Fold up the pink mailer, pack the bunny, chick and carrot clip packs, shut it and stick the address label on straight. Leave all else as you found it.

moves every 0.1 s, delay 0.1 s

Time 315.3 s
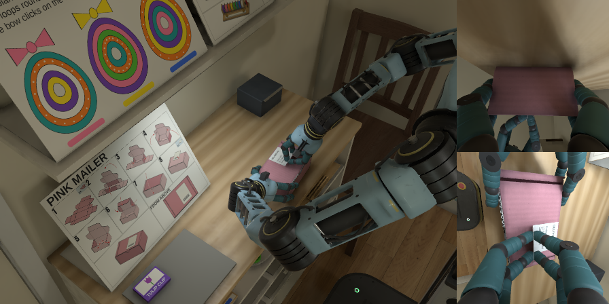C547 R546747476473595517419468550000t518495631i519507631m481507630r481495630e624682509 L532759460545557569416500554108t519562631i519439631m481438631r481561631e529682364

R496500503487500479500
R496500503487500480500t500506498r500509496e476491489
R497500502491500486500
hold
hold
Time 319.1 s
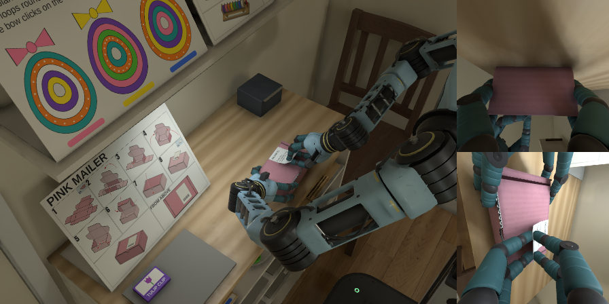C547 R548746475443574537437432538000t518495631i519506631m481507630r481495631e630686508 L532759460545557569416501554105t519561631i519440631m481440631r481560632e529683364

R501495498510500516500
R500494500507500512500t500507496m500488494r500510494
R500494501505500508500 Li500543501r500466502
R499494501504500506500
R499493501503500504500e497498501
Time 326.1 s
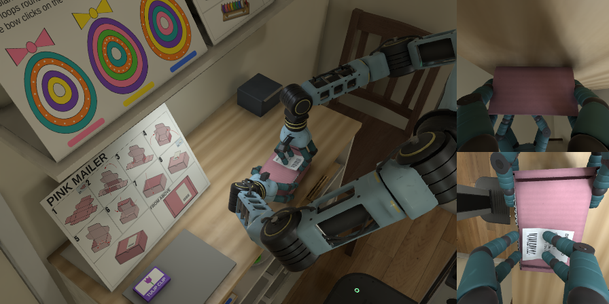C547 R549750474509599494415511552038t518471631i519524630m481524630r481471631e614680503 L533759460545557569416500554105t519561630i519440631m481440631r481560631e529683364

R506496498m500509502
R510497495500501499500i500505501m500505501
R514498492499500498500i500496500m500495500 Lt500474504i500546501m500537503r500469503
R514501491498500497500i500492499m500491499
R511503493i500492499
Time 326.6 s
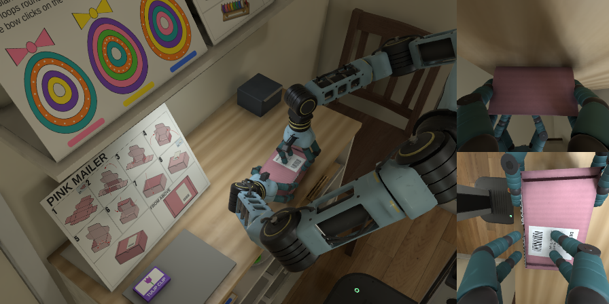C547 R551749472508600495416510553044t518474631i519534632m481535632r481474631e616681504 L532759460545557569416500554105t519561631i519440631m481440631r481560631e529683364

R506504497t500498500i500496499m500497499r500498500
R498498502501500501500i500499500m500499500e498496502
R490492507502500504500
R482491512503500505500
R477496515504500505500
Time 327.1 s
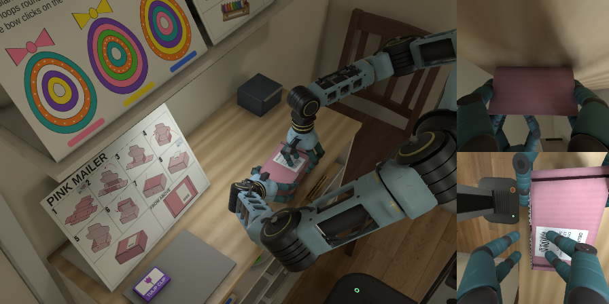C547 R552749471509599494416510553039t518473631i519528631m481528631r481472631e616680505 L532759460545557569416500554105t519561631i519440631m481440631r481560631e529683364

R476503515504500505500
R479508513503500505500
R487510509
R494509505
R499507501
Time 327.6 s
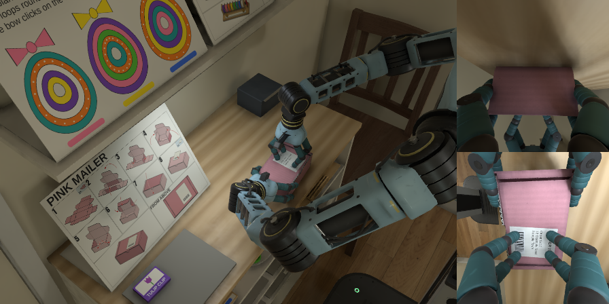C547 R543750477502600499416503554039t518473631i519528631m481528631r481472631e613679503 L532759460545557569416500554105t519561631i519440631m481440631r481560631e529683364

hold
R501505500m500503501
Ri500503501
hold
Ri500504501m500504501
Rm500505501
Li501547500m501537502
R501505500500500500500i500505502m500505502
R502505500501500502500m500506502 Li501547500m501537502r501470502
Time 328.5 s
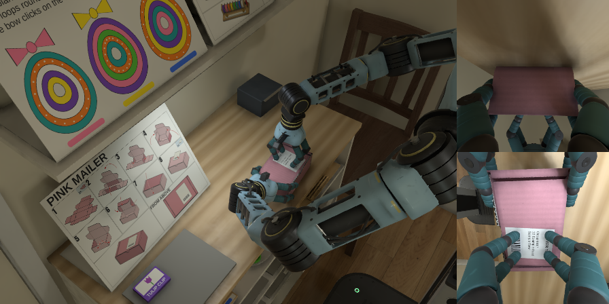C547 R543750478501600499416501554037t518473631i519526630m481526630r481472631e613679503 L532759460544557569416500554105t519561631i519440631m481440631r481560631e529683364

R502505500502500503500
Ri500506502
R501504500500499500500m500507501
R500504501500498499500i500506501 Li501546500m501536502r501469503
R500504501499497499500
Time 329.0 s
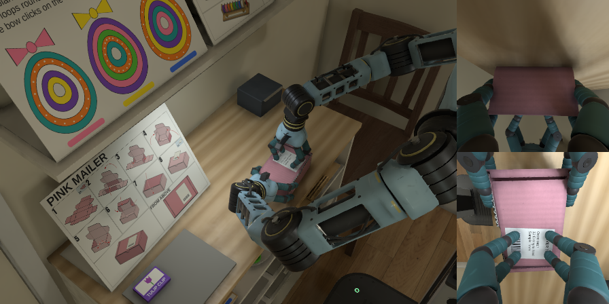C547 R543750477497600502415496553038t518473631i519526631m481527631r481472631e614680504 L533759460545557569416500554105t519561631i519440631m481441631r481560631e529683364

R500504501500496499500i500507501
R500504501499495499500
R500504500500495499500 Li501546500m501536502r501470503
R500504500499496499500
hold
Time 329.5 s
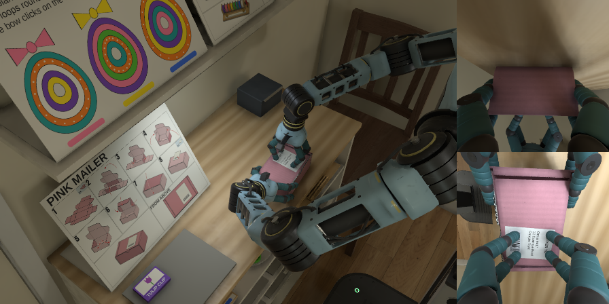C547 R543750478497600502413496549039t518473631i519528631m481528631r481472631e614679504 L532759460544557569416500554105t519561631i519440631m481441631r481560631e529683364

hold
hold
R501505500501501501500
R501505499502502503500
R502505499502503504500
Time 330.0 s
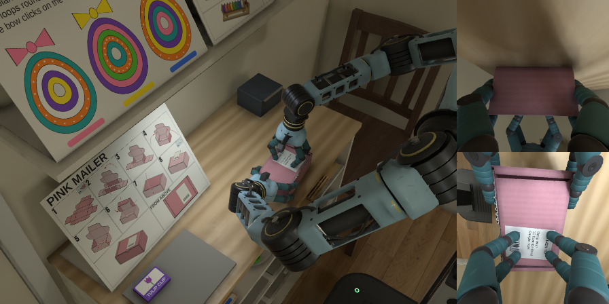C547 R543750478496600502412495548040t518472631i519529631m481529631r481472631e614679504 L532759460544557569416500554105t519561631i519440631m481441631r481560631e529683364

R503506498502503504500i500503501m500500501 Lt499473503i501546500m501536502r501469503
Rt500503500i500493499m500493499r500505500
Rt500509498i500482496m500483496r500513497
R501506499501501501500t500514496i500474492m500476492r500521494 Li501546500m501536503r501470503
Rt501509498i500484495m500484495r500514496
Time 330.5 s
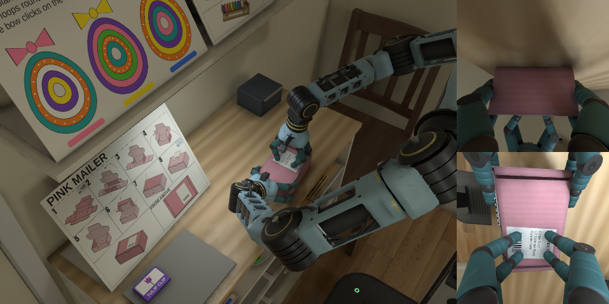C547 R544751477492600504414492550028t518477629i519522630m481522630r481479629e616680505 L532759460544557569416501554104t518561630i519441631m481441631r481560631e529683364

Rt500501500i500497499m500497499r500502500
Rt500486505i500517505m500516505r500483505
Rt500484505 Lt500474504i501547500m501536502r501469503
Rt500482505r500484504
Rt501483504r500487503
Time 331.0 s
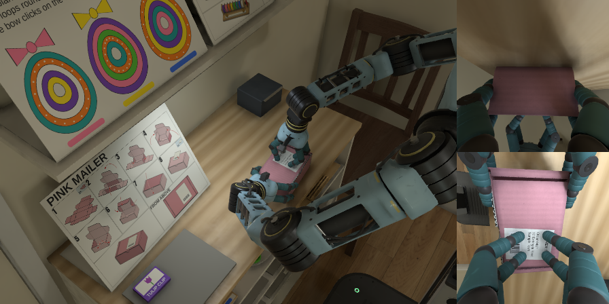C547 R543750477491600504414490550029t518479630i519524631m481524631r481480629e616680505 L532759460545557569416501554104t518561630i519440631m481440631r481560631e529683364

R503506500t501484502i500502500r500488502
R503505500t500497501i500496499m500497499r500499501 Li501546500m501536503r501470503
R504502500500501499500t500515496i500476492m500476492r500522493
R506499499500503499500t500528489i500460480m500460480r500539481
R508497498500504499500t500533483i500457472m500457472r500544471
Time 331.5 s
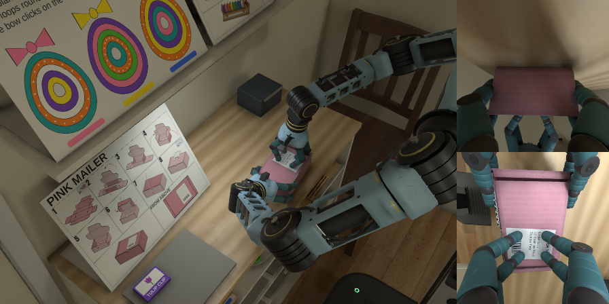C547 R543750477493600504414492551016t519482629i519514628m481514628r481485628e616680505 L532759460544557569416501554104t518561630i519441631m481440631r481560631e529683364

R510497495500505498500t500521490i500474484m500474484r500527483
R509501495t500490506i500516509m500512507r500488507e502499502 L500502500
R507505496t500494504i500508507m500505505r500495504
R504506498t500492504i500514507m500511505r500489505
R502506499m500508503
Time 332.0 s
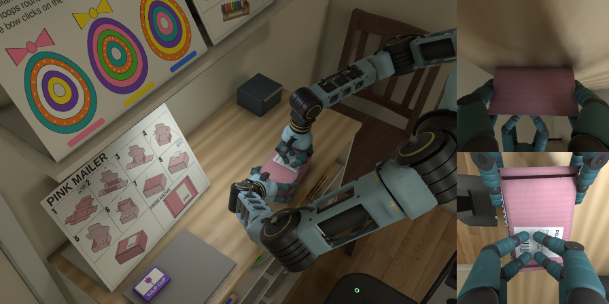C547 R547751476495600504417493555007t519486630i519509628m481510629r481490629e617680506 L532759460544557569416501554104t518561630i519440631m481440631r481560631e529683364

hold
Rt500496502
Rt500495502i500504501r500495502
R501505500500500500500t500494502r500494502
Rt500493502i500504501m500503501
Rt500493503i500504501r500493502
Rt500492503
Ri500503501m500503501r500492502 L500500500500500500500
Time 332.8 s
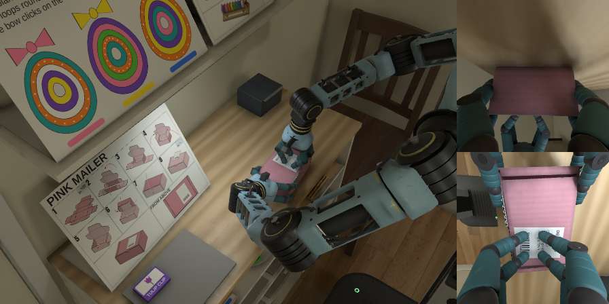C547 R546751476494600504417493555015t519486630i519517631m481516631r481486630e617680506 L532759460544557569416501554104t518561630i519441631m481440631r481560631e529683364

Rt500491503r500493503
Ri500502501r500493503 Lt500473504i501547500m501535503r501469503
Rt500491503 Li501547500m501535502r501468503
Ri500500501m500501500r500493502
Rt500491502i500499500m500499499r500493502 L501500500500500500500
Rt500490503m500499500
Rm500499500 Li501547500m501535503r501469503
Ri500499499r500493502
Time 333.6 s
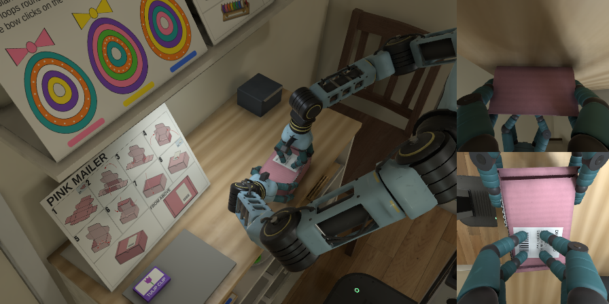C547 R546750476494600504417493555018t518484631i519518632m481518631r481483631e617680506 L532759460545557569416501554104t518561630i519441631m481441631r481560631e529683364

Lt500484503i501528503m501521503r501482503
Lt500497501i500505501m500503501r500497501
Rt500490502 Lt500502500i500498500m500498500r500502500
R503506499 Lt500503500i500496500m500497500r500503500
Lt500506499i500493499m500494499r500506499
Lt500510496i500489496m500488495r500511496
Lt500509497m500489495r500509497
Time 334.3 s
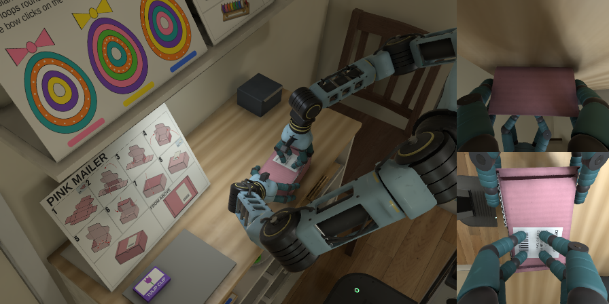C547 R546750476494600504417493555019t518482631i519517631m481517631r481483631e617680506 L532759460545557569416501554112t519568629i519433630m481434630r481566630e529683364

Lt500504499i500495498m500495498r500505498
R503500499 Lt500501499i500497498m500498498r500503498
R503486499499499499500 L501500503500500501500m500499500
R503472500499498498500t501493502r500494502 L499499499499499502500i500499499
R505459503500498499500t500504499i500497499m500495499r500505499 L492496487497499503500
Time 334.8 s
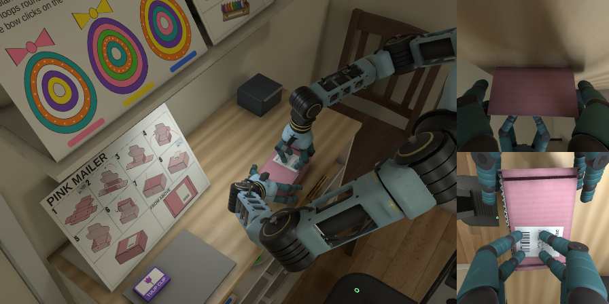C547 R547748476495600503416494555026t518475633i519517631m481517631r481478633e617680506 L532759460545557569416501554112t519574626i519426626m481426626r481574626e529683364

R509456505501499501500t500514495i500488496m500487495r500517494 L485493473495500504500
R512455506502500503500t500520493i500480492m500479491r500526489 L481490465494500505500
R515456507503500504500t500502500i500503501m500504501r500499500 L480487463494500504500
R516457509503500505500r500491503 L479482465494500504500
R517457510504500505500e513483519 L481477467495501503500
